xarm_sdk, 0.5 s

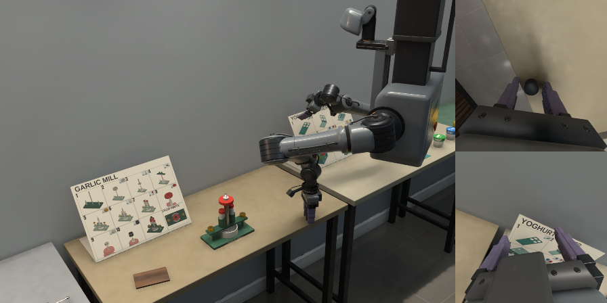R 514 -338 1140, 71 -40 -58, -3 -84 54, 94. L 314 93 837, 0 0 -100, 60 -80 0, 48. Base. Camera -252 1641 1919, 47 -77 -43, -86 -51 -4
right.set_servo_cartesian([513.9, -337.6, 1140.1, 137.2, -37.4, 27.2])
right.set_gripper_position(850)
left.set_servo_cartesian([313.9, 92.5, 836.8, 179.9, 0.1, 36.6])
left.set_gripper_position(432)
base.move(0.0, 0.0, 0.0)

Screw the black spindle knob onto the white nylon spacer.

right.set_servo_cartesian([513.9, -337.4, 1140.1, 137.2, -37.4, 27.2])
left.set_servo_cartesian([313.7, 92.5, 837.3, 180.0, 0.0, 36.6])
left.set_gripper_position(0)
